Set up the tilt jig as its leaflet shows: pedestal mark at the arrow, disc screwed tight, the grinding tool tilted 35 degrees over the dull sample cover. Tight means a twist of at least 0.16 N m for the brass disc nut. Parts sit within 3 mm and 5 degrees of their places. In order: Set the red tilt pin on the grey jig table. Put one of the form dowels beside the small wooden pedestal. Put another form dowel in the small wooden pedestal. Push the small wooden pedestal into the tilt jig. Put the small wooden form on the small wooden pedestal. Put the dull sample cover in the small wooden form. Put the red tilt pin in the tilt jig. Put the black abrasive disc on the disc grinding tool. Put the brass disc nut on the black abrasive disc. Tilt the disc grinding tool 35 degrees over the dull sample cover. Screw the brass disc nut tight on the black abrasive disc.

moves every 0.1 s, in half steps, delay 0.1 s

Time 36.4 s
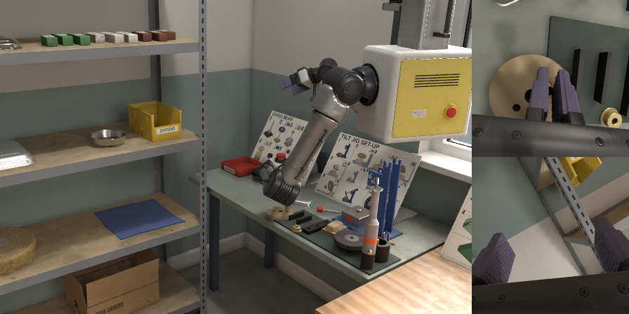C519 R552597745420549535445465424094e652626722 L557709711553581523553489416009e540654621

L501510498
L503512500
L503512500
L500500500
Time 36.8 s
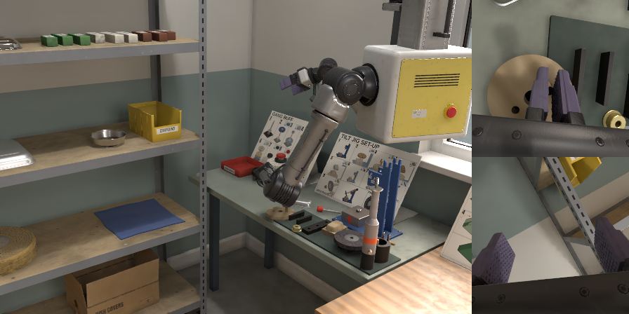C519 R552597745420549535446465424094e652626722 L557710711554581524553490416009e541654621

L502498501500500500500
hold
hold
hold
hold
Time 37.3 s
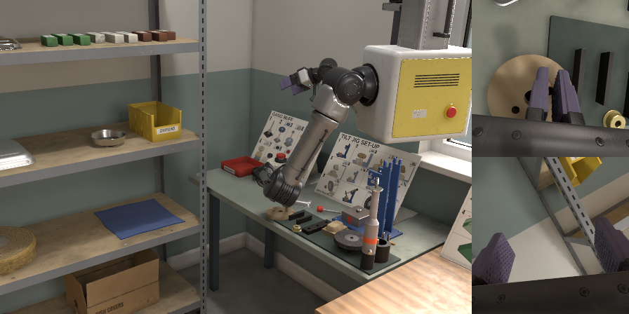C519 R552597745420549535445465424094e652626722 L557710711554581524553490416009e541654621

hold
L503500500501500498500
L503498500
L502502497500500497500
L501508498
L501512498
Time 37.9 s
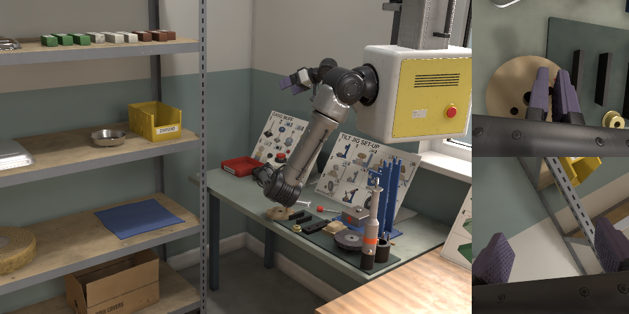C519 R552597745420549535445465424094e652626722 L557710711555580524553489416009e541654621

L500500500
hold
L503500500
L500500500
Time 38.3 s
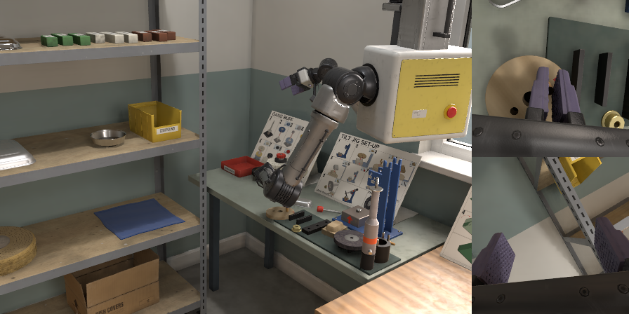C519 R552597745420549535445465424094e652626722 L557710711555580524553489416009e541654621

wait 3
R498500499 L500502500
L500506500
L501508498
hold
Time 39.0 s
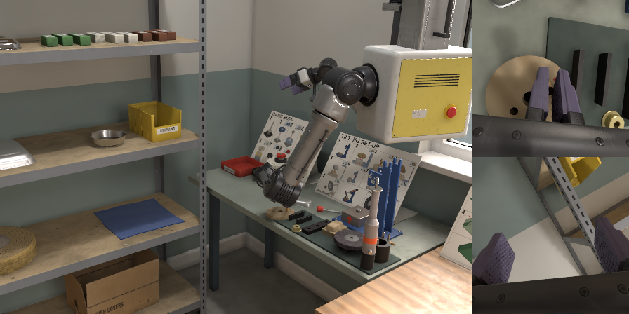C519 R552597744420549535445465424094e652626722 L557710711555580524553489416009e541654621

L501506498
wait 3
L502506497
L501506496
L497506498
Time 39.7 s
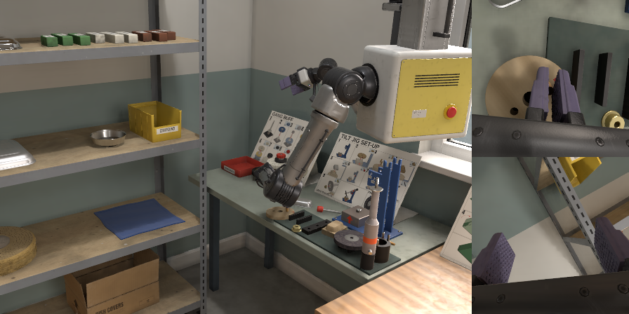C519 R552597745420549535445465424094e652626722 L557710711555580524553489416009e541654621

L498506499
hold
L498508499
L499506502
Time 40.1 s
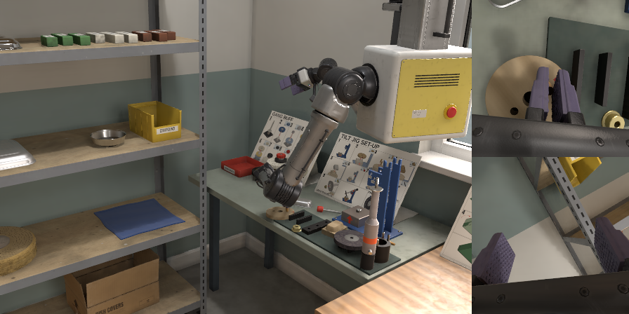C519 R552597744420549535445465424094e652626722 L557710711556579524553489416009e541654621

L502506501
L503506500500500503500
L504506501
hold
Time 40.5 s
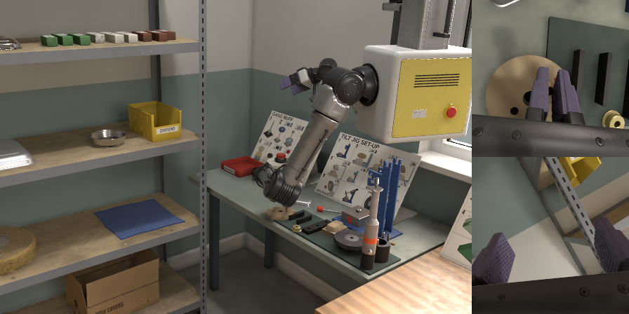C519 R552597744420549535445465424094e652626722 L557710711555580524553489416009e541654621

L506506499
L507504498
hold
L505506496
L504506495
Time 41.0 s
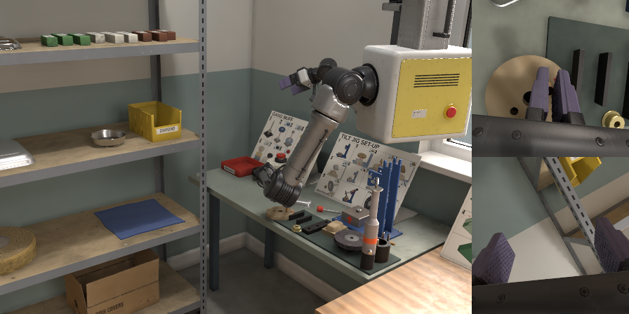C519 R552597744420549535445465424094e652626722 L557710711554580524553489416009e541654621

hold
L502506497
L500506497
L498508496
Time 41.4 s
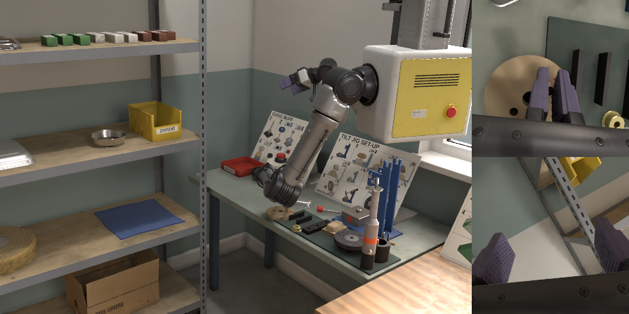C519 R552597744420549535445465424094e652626722 L557710711555580525553489416009e541654620

L497508498
L496508499
L494506501
L497506500
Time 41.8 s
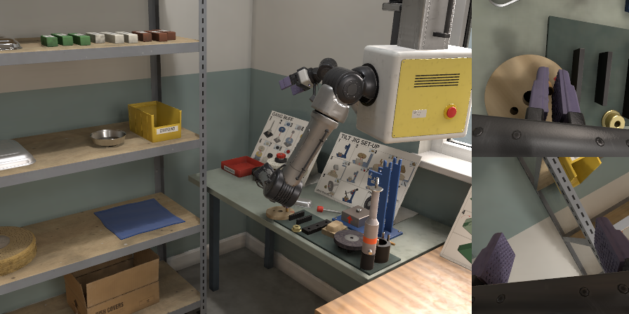C519 R552597744420549535445465424094e652626722 L557710711555580524553489416009e541654621

L499506502
hold
L500506500
hold
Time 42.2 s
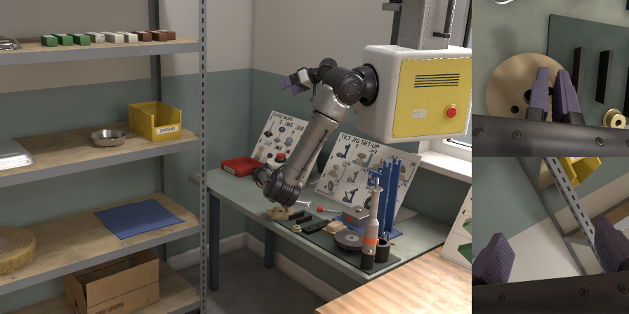C519 R552597744420549535445465424094e652626722 L557710711555580524553489416009e541654621

L501506498
L503504500500502500500
hold
L500502500
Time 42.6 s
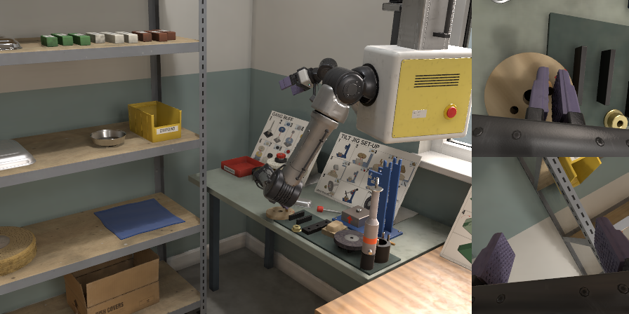C519 R552597744420549535445465424094e652626722 L557711711555580524552489416009e541654621

L500506500
L501508498
L501506498
L500506500
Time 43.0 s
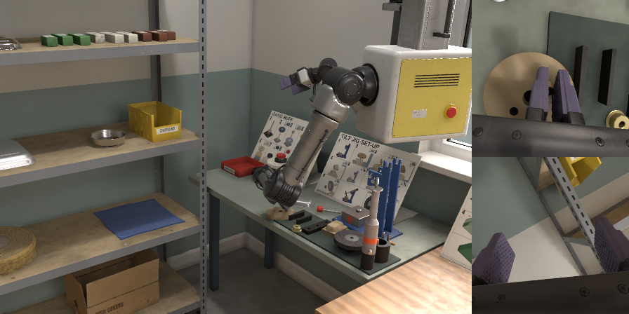C519 R552597744420549535445465424094e652626722 L557712710555580524552489415009e541654621

L500508500
L500508500
L501508498
hold
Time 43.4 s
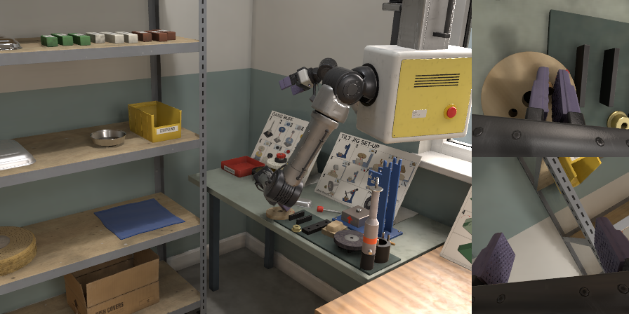C519 R552597744420549535445465424094e652626722 L557713710555580524552489416009e542654622

L501506498
L500506500
L501508498
hold
hold
L501506498
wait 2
L500500500
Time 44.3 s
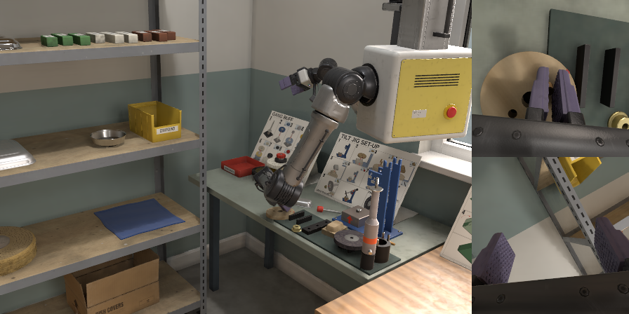C519 R552597744420549535445465424094e652626722 L557714710555580524552489416009e542654622

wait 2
R498500499
hold
L500500500500500500517
hold
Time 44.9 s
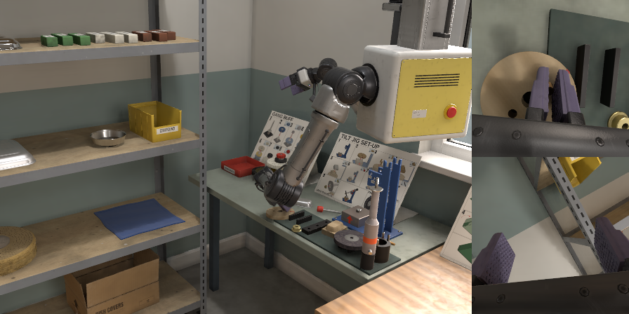C519 R552597744420549535445465424094e652626721 L557714710555580524552489416009e542654622

hold
hold
hold
hold
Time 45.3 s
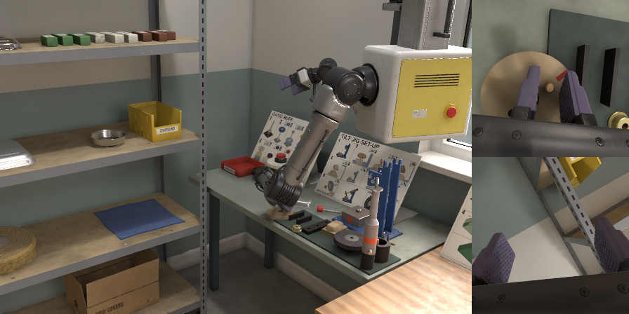C519 R552597744420549535445465424094e652626721 L557714710555580524552489416026e542654622

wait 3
Le474486501
Le449474504
Le440466507
Le444466510
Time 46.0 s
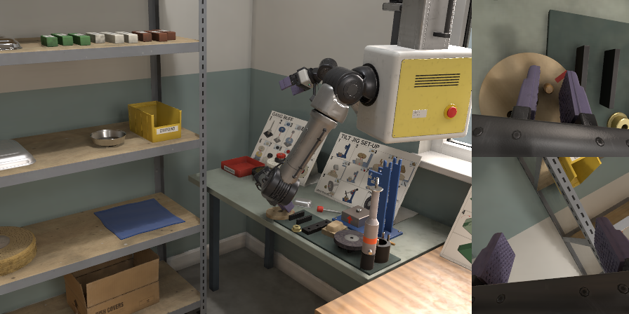C519 R552597744420549535445465424094e652626721 L557714711555580524552489415026e534650622

Le447464513
Le452464516
Le454464518
L498500499e457464520
